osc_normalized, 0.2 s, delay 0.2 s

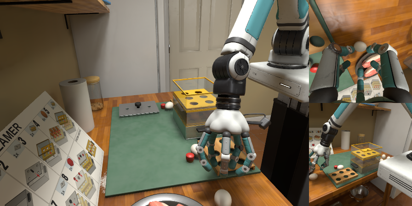R 523 374 103, 15 32 -94, 87 40 28, 59, tips 0 -37 146, 36 -12 147, 22 30 146, -22 30 146, -36 -12 147. Base. Camera 751 756 459, -14 -91 -38, -99 16 -4

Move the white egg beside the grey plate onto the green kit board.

[0.007, 0.012, -0.044, 0.003, -0.009, 0.002, 0.26, 0.000, 0.000, 0.000, 0.000, 0.000, 0.000, 0.000, 0.000, 0.000, 0.000, 0.000, 0.000, 0.000, 0.000, 0.000, 0.000, 0.000, 0.000]
